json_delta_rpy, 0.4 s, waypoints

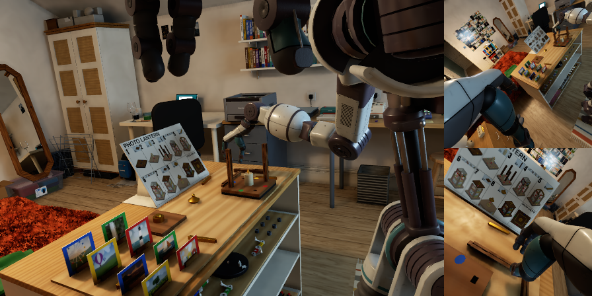R 425 -822 105, -1 -3 -100, 94 -33 0, 32, tips 21 31 153, 34 84 154, 9 84 154. L 247 454 572, 0 0 -100, -71 70 0, 119, tips 22 14 152, 30 -130 154, 6 -130 154. Base. Camera 202 705 568, 17 -95 -25, -98 -16 -8

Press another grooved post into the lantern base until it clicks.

{"right": {"position": {"x": 2.9, "y": -4.1, "z": -23.9}, "rotation": {"roll": 2.2, "pitch": -1.1, "yaw": -0.2}, "thumb": {"thumb_x": -0.7, "thumb_y": 0.7, "thumb_z": 0.0}, "middle": {"middle_x": 0.0, "middle_y": 0.3, "middle_z": -0.1}}, "left": {"position": {"x": -0.1, "y": 0.0, "z": 0.1}}, "base": {"forward": -0.1, "left": 0.1, "turn_left": 0.0}}
